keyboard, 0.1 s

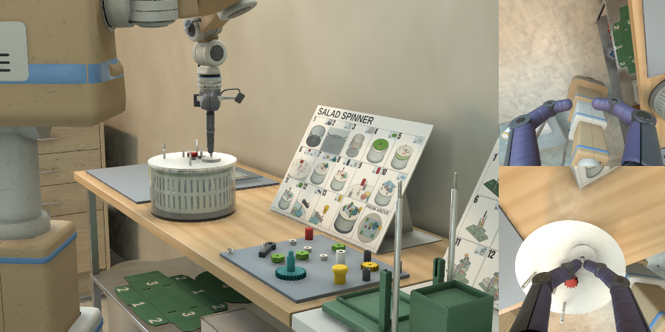R -100 328 1802, 0 100 -3, 4 -3 -100, 1, tips 0 -8 146, 0 9 146. L -592 249 1864, -2 100 -1, 97 2 23, 26, tips 0 22 130, 0 -21 130. Base. Camera 500, 0 21 98, 100 1 0

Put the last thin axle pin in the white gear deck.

R> f3 x1
